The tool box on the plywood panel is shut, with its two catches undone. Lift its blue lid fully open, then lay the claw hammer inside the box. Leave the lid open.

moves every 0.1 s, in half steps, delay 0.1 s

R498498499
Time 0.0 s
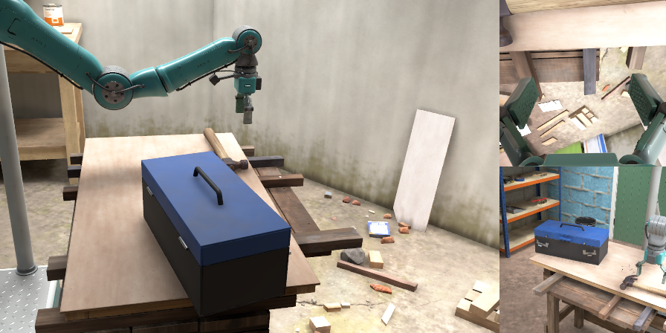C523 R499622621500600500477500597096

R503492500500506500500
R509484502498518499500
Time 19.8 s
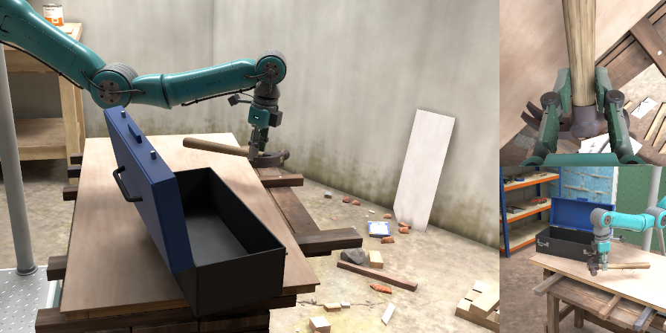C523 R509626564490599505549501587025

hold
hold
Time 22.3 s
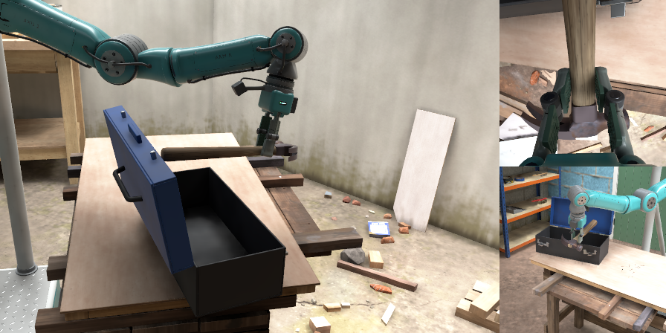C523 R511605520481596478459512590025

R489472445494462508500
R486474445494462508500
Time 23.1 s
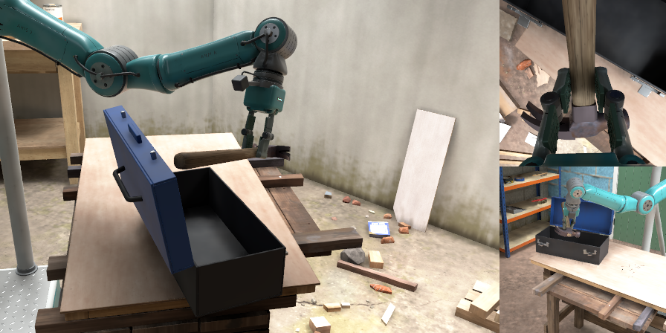C523 R504598497485591461415509553025

R460496470493464510500
R455498477496464509500
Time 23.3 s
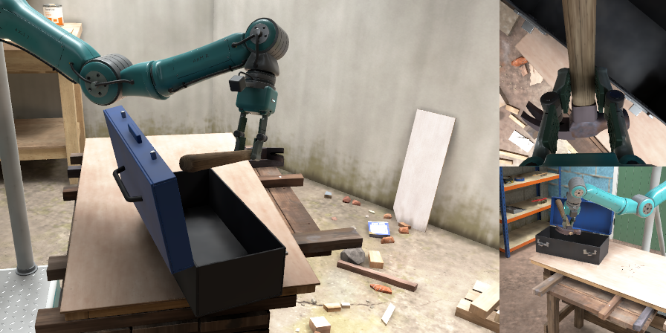C523 R501597492488589457409507540025

R449506482496464509500
R442512487497464510500
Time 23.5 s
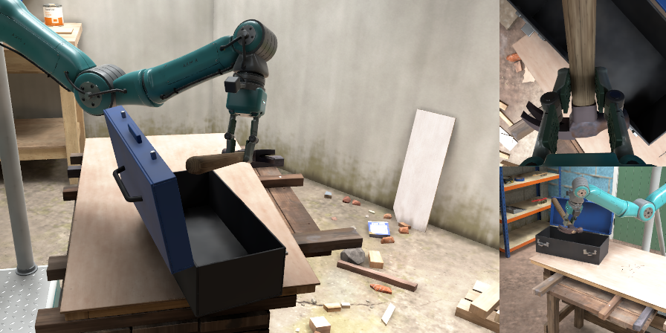C523 R496598490491588453404504526025

R435524494499466512500
R432534502502468511500
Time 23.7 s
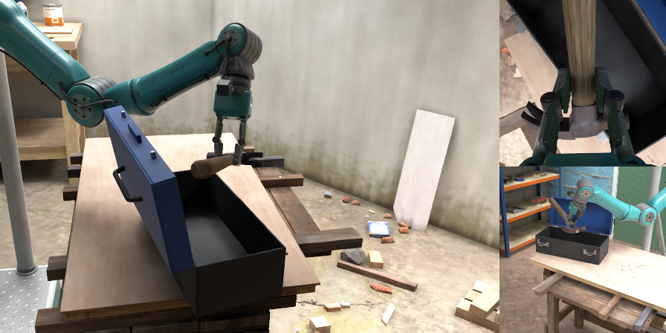C523 R490600488495587451401501512025

R438540509503472510500
R452536512504480508500
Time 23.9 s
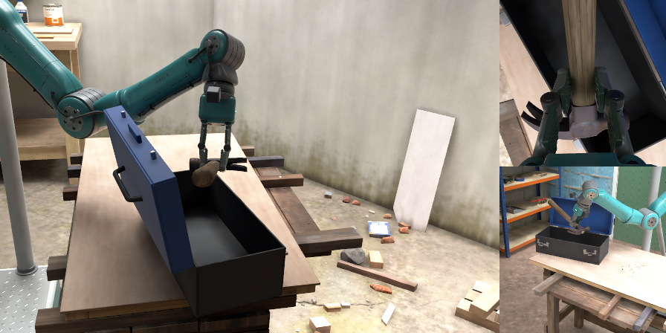C523 R483604488497587451400497500025

R472520507504490505500
R490502503
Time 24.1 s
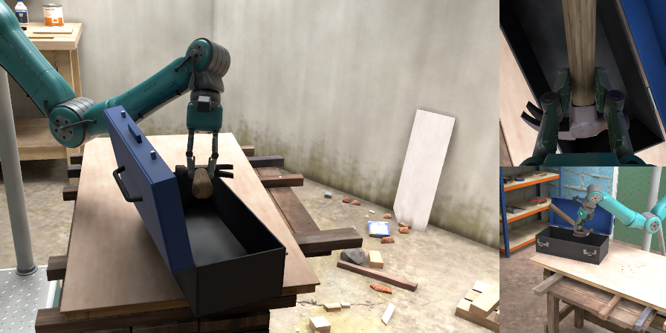C523 R477608489499588452401494491025

hold
hold
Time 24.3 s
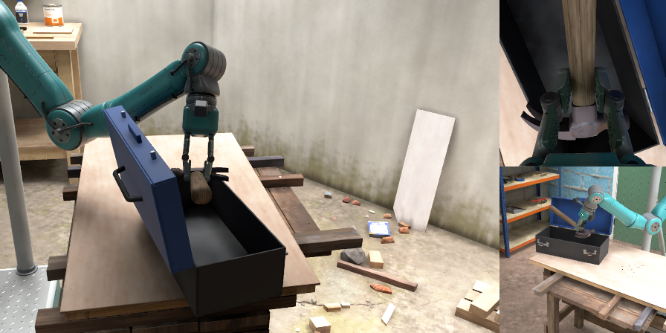C523 R476609489499588453401493490025

R487512508506492502500
R475534514512484504500
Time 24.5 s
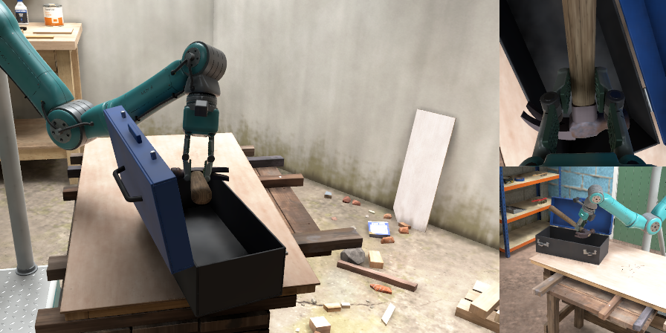C523 R476609489499588453401493490025

R470550520515480506500
R477554525517480507500
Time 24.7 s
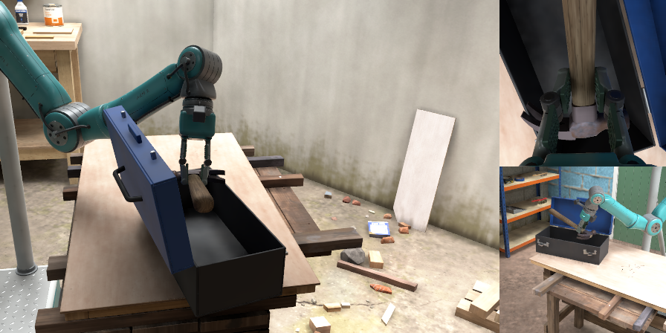C523 R474614491500590457402492483025

R484560528518480509500
R492562528518482509500
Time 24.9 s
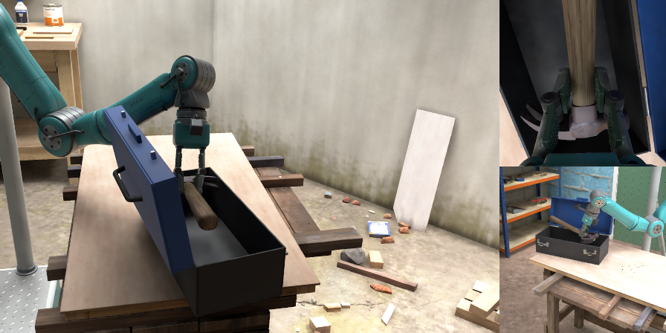C523 R472620494501593462404491475025

R497560525518484509500
R500558520517488507500
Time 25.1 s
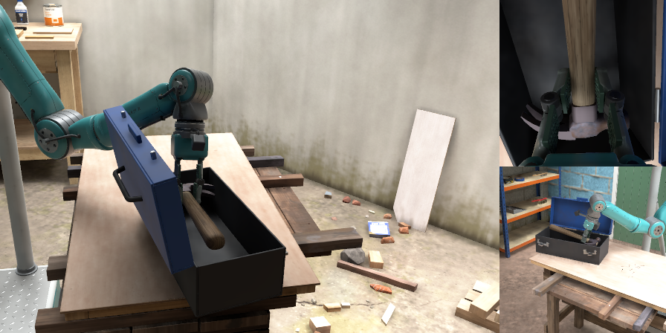C523 R471628496500595469406489468025

R502550514512492504500
R504540508506494502500
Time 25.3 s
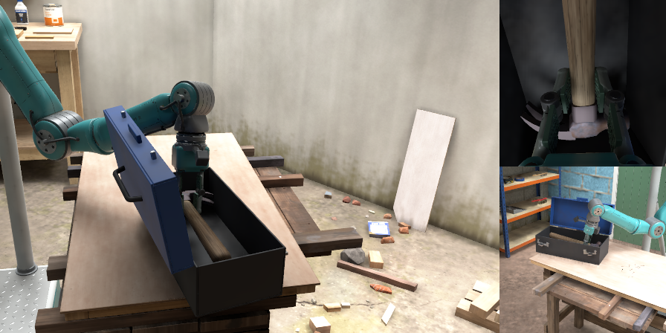C523 R471636499498597476408489462025

R502530504504496501500
R500522503
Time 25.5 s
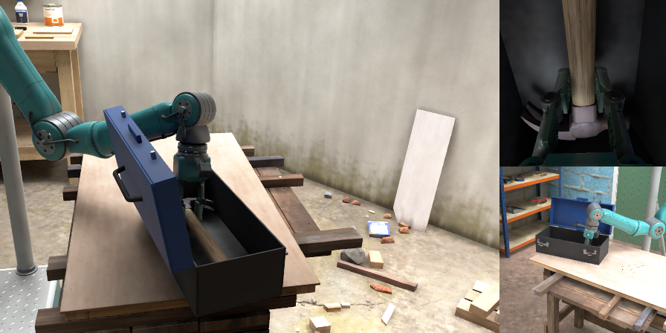C523 R472640499498597477409489460025

R499510502
hold
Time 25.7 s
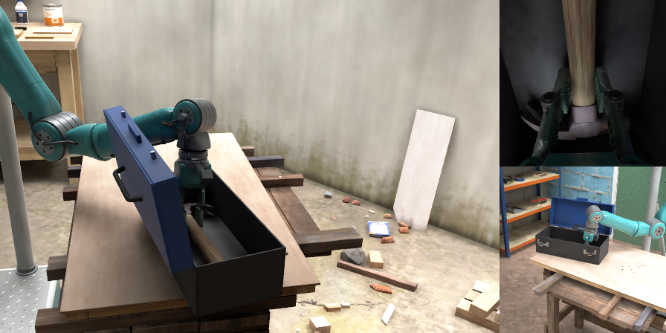C523 R472644500498598478409489459026

hold
R497500500499500502516
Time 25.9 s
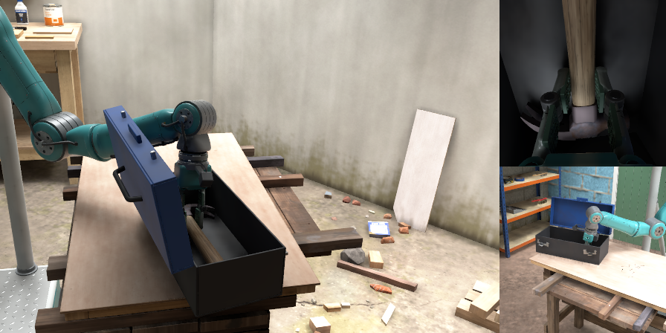C523 R472644500498598479409490459025

hold
hold
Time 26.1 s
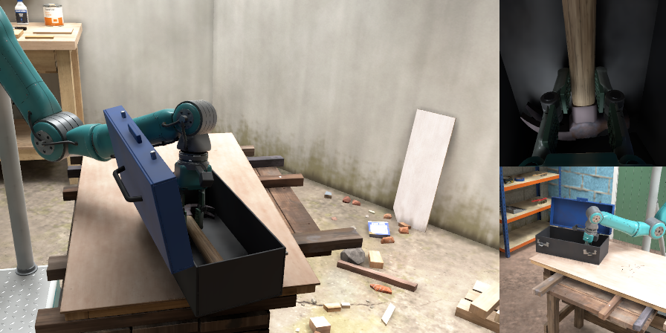C523 R472644500498598478409489459025

hold
hold
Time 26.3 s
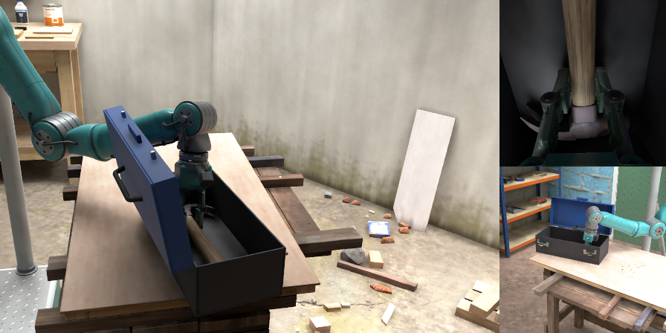C523 R472644500498598478409489459028

hold
hold
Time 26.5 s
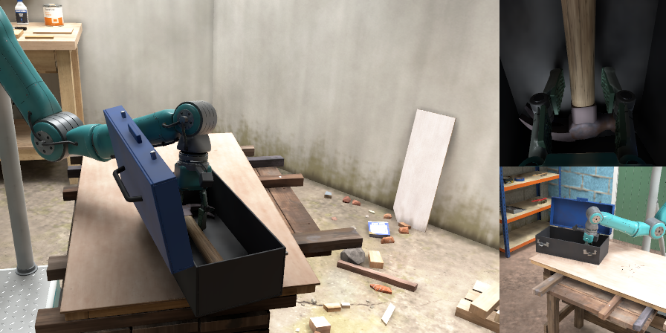C523 R472644500498598478409489459042

hold
R502484501500500497500
R505462504
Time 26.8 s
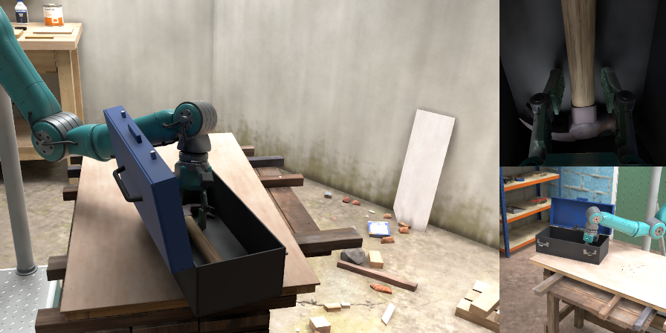C523 R472644500498598478409489459042

R513436502498500496500
R524416501495498494500
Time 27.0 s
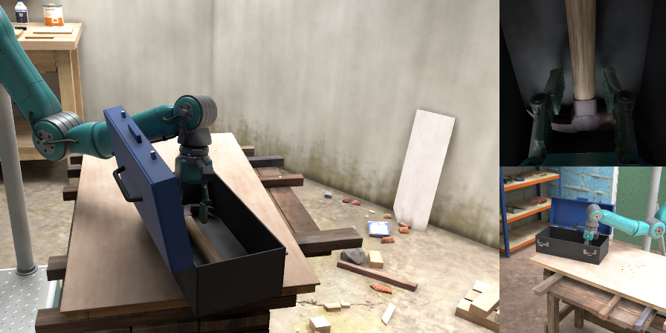C523 R473639500499597478409490459042

R534404498492498491500
R538400496491498488500
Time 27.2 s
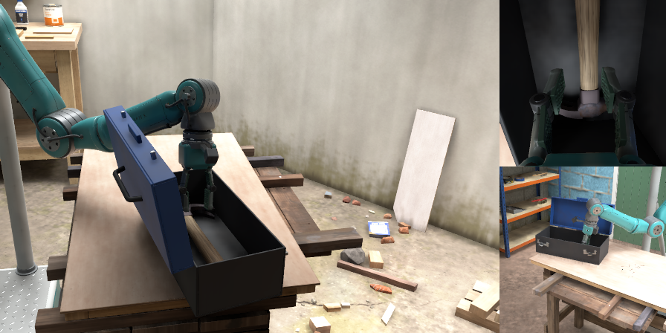C523 R476629500502597475409491459042

R540396492491496486540
R540396492492496484540
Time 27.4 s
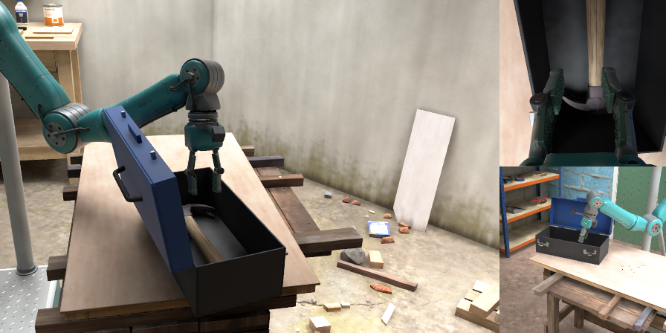C523 R481619499507596472409494458042

R539396494492496484540
R537396497492496484540
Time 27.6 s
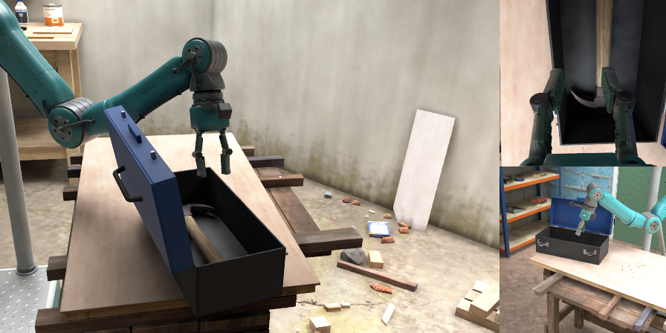C523 R485607498513594469410498457044

R533406499493496485540
R524422501494498488530
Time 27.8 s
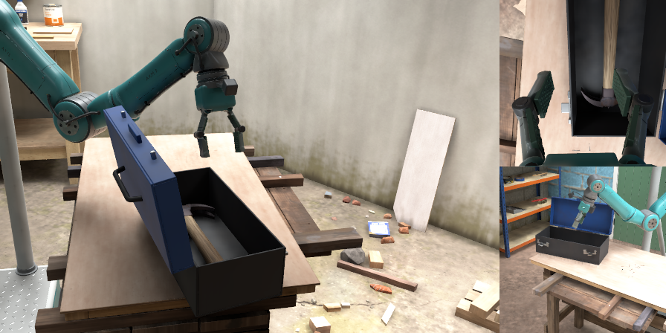C523 R490596498519592467410502455076

R514446501494498491500
R507472500
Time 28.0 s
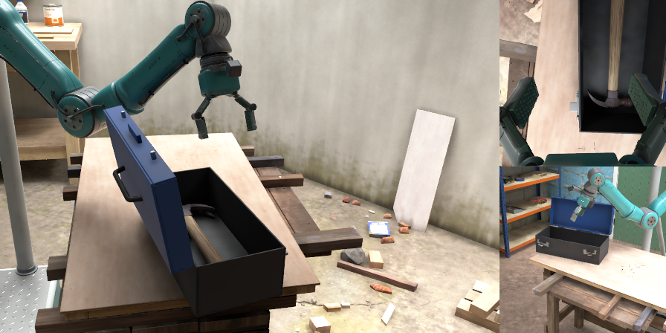C523 R492589498523591465411505455096

hold
R497498500
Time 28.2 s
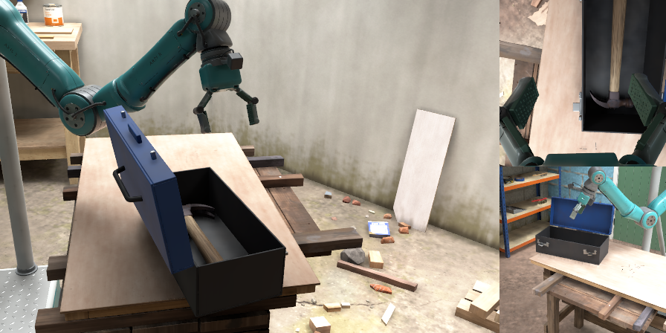C523 R493587498524590464411505454096

hold
hold
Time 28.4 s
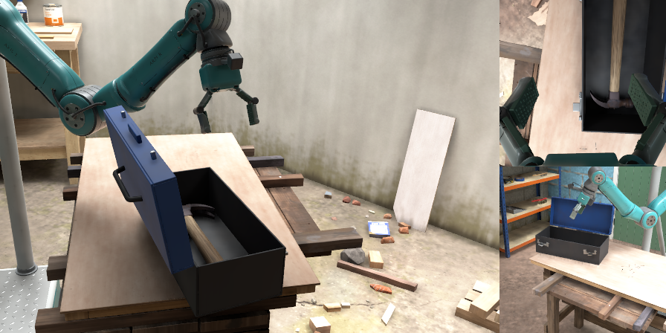C523 R493587498524590464411505454096

hold
hold
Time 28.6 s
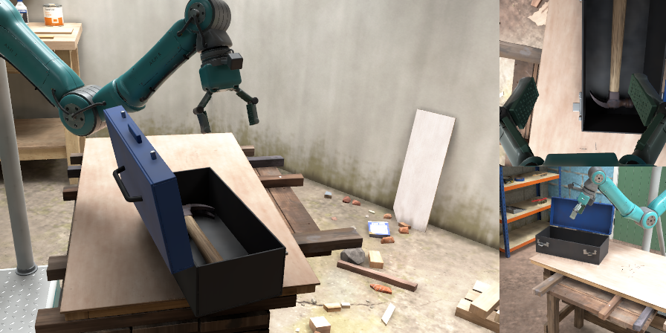C523 R493587498524590464411505454096

hold
hold
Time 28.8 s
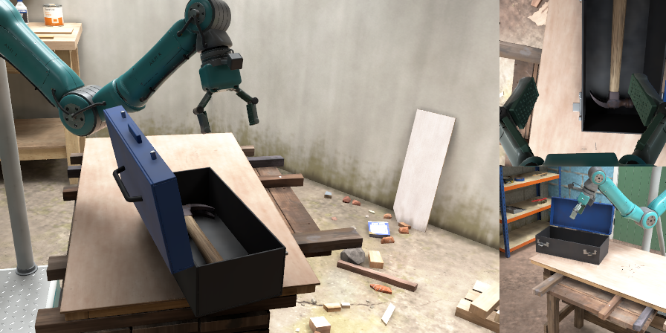C523 R493587498524590464411505454096

hold
hold
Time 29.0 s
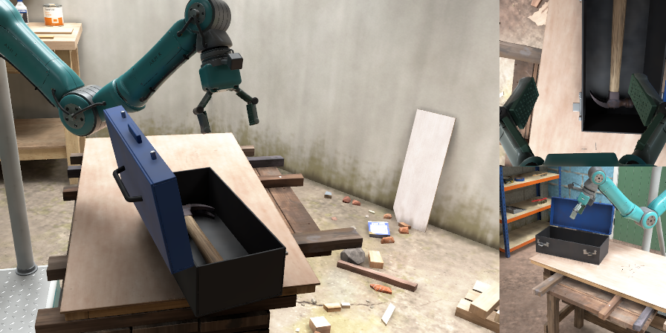C523 R493587498524590464411505454096

done
